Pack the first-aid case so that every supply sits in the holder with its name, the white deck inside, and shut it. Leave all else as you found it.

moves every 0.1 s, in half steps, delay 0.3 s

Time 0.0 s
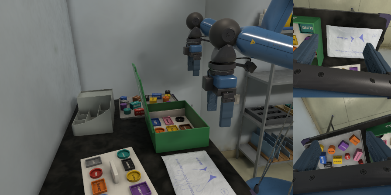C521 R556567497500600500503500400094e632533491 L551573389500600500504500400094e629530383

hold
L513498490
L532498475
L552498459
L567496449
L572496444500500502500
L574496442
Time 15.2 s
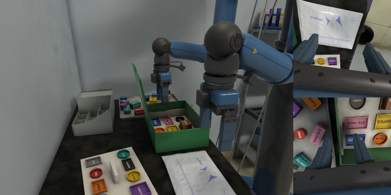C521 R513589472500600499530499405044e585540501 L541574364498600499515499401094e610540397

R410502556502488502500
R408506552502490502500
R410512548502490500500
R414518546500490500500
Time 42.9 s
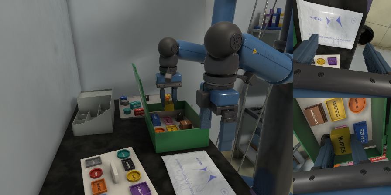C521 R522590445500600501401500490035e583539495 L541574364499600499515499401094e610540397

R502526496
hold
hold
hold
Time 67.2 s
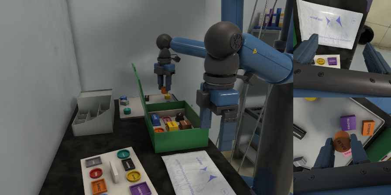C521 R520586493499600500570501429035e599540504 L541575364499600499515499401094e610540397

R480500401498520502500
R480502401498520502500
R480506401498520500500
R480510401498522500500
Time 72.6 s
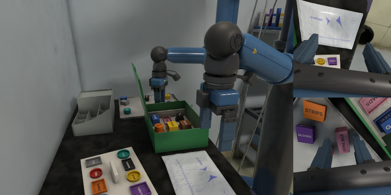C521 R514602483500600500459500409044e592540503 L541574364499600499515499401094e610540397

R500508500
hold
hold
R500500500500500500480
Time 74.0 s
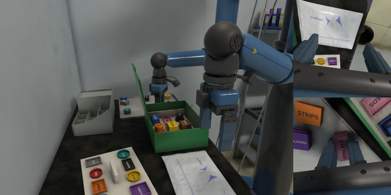C521 R514602483500600500455500411026e592540503 L540575364499600499515499401094e610540397

R505444482500536500500
R505448474500536500500
R506458464500536500500
R510468454498538498500
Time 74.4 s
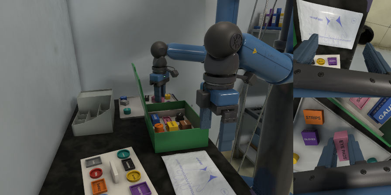C521 R515590480499600501434500425026e592540503 L541574364499600499515499401094e610540397

R512480447498538498500
R514492443500536500500
R513502441500536500500
R512508443500538500500
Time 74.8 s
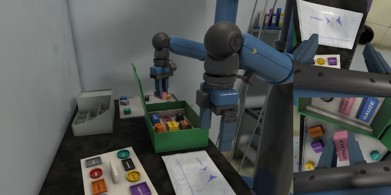C521 R517584469500600500415500447026e589540502 L541575364499600499515499401094e610540397

R512518447498538500500
R512532455498536500500
R507548472500528500500
R501560488500520500500
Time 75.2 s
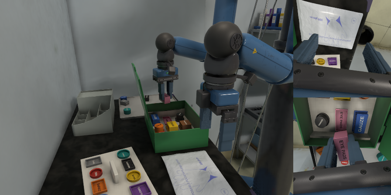C521 R520586458500600501404500470026e587540500 L541575364499600499515499401094e610540397

R500558498498510500500
R500546500
R500524500
R500506500
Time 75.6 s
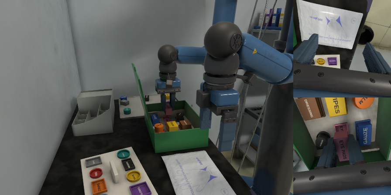C521 R521598455500600501401500486026e587540500 L541575364499600499515499401094e610540397

hold
hold
R502508502
R502518502
R500518502
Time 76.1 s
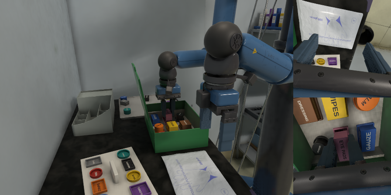C521 R521601455500600500401500486026e587540500 L541575364499600499515499401094e610540397

R500516500
R500512500
R500508500
hold
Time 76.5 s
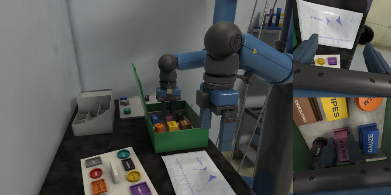C521 R521605455500600500401500486026e587540500 L541574364499600499515499401094e610540397

R500500500
hold
hold
R500500500500502500505 L474500505500512500500
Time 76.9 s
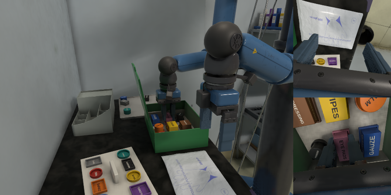C521 R521606455500600500401500486026e587540500 L541574364499600499515499401094e610540397

R500496500500500500500 L446500510500526500500
R500470500500494500500 L432500513500532500500
R500442506500490500500 L429500515500536500460
R505426528500480500500 L427498515500536500460
R510426552500472500522 L427498515500536500460
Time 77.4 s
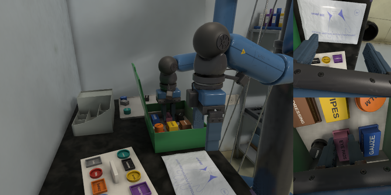C521 R521602455500600500401500483031e587540500 L529575366499600499495499400094e603540394

R513454577500468500500 L427498515500536500460
R514486599500466500500 L427498515500536500470
R517500607500466500500 L427498515500536500500
R517506607502466500500 L427500515500536500500
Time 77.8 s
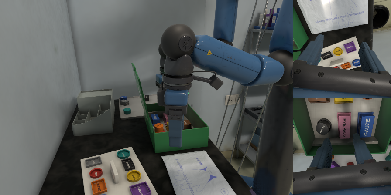C521 R523589466499600500406499466053e593540504 L514575369499600499471499404060e588538390

R517516605502466500500 L427504515502536500500
R516526597502468500500 L427508513502536500500
R511538572502474500500 L428516513500536502500
R506544542502480500500 L430522513500536502500
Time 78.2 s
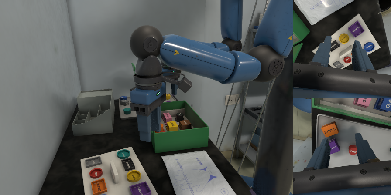C521 R526591492500600499420499440053e604539505 L495575372500600500442500418044e574533389

R503530520502488500500 L436532513500536500500
L442542512500536500500
L452554508500536502500
L466562505500536502500
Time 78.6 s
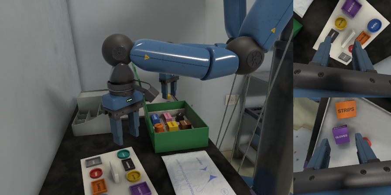C521 R527598500500600499428499431053e607538503 L482580374500600500424500435044e560527388

R502500500500500500500 L480564505498532502500
L490556502498528502500
L498532500500516500500
hold
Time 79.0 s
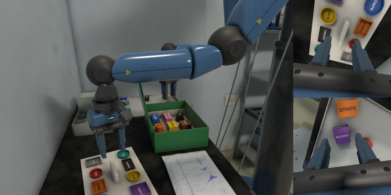C521 R527598500500600500428500431053e607538503 L473594376500600500409500458044e551521388

hold
hold
L500526500500500502486
L502552500
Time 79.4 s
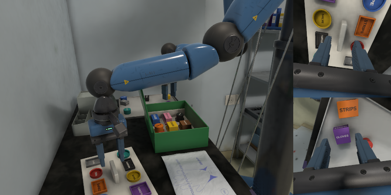C521 R527598500500600500428500431053e607538503 L473598376500600500406500465044e550519387

L502552500
L502538500
L500518500
hold
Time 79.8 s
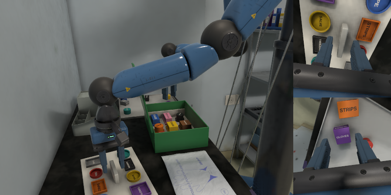C521 R527598500500600500428500431053e607538503 L473607376500600500406500465030e547517387

L500498500
L502500500500500500477
hold
hold
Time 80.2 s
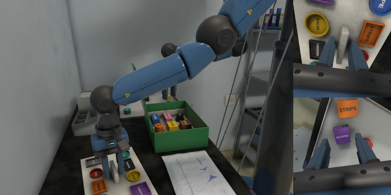C521 R527598500500600500428500431053e607538503 L473609376499600500406500465030e545515387

hold
hold
hold
L500494500
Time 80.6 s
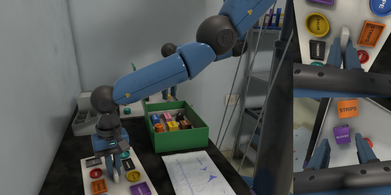C521 R527598500500600500428500431053e607538503 L474609376500600500406500465012e545515387

L500470500
L500440498
L503416488498502500500
L509404474498504500500
L522412453498504500500
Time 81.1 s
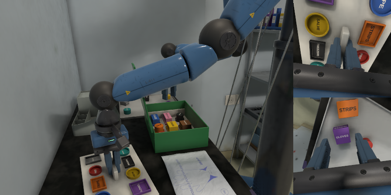C521 R527598500500600500428500431053e607538503 L473602376499600500406500465012e549519387

L539430436498504500500
L561454431498504500500
L581472438498504500500
L594484454498504500500
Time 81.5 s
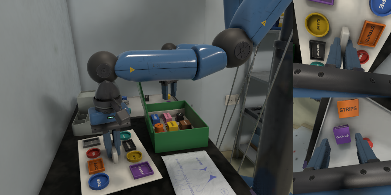C521 R527598500500600500428500431053e607538503 L480582364499600498405498468012e557525385

L601492468498504500500
L605498479496504500500
L606500493496504500500
L605502510498504500500
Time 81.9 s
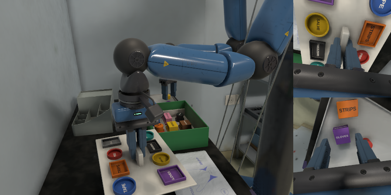C521 R527598500500600500428500431053e607538503 L499579356498600497404497471012e574533384

L603502526498506500500
L592500546
L579500567498504500500
L558500584498504500500
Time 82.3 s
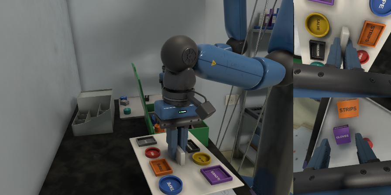C521 R527598500500600500428500431053e607538503 L522580358497600495403496474012e596539391

L536500597498504500500
L516500603500506500500
L503502606500506500500
L493502606500504500500
